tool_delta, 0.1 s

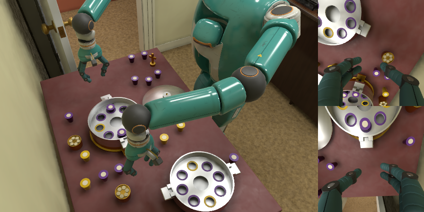R -262 739 810, 1 100 -2, -90 0 -44, 42, tips 0 -31 145, 12 29 147, -12 29 147. L -55 739 399, 0 100 0, -74 0 -68, 42, tips 0 30 146, 12 -29 147, -12 -29 147. Base. Camera 1680, 0 75 66, 100 0 0

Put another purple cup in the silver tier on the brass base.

R500500500500500500500t500501500i500499500m500500500 L499500500500500500499t500500500i500500500m500500500 B500497452
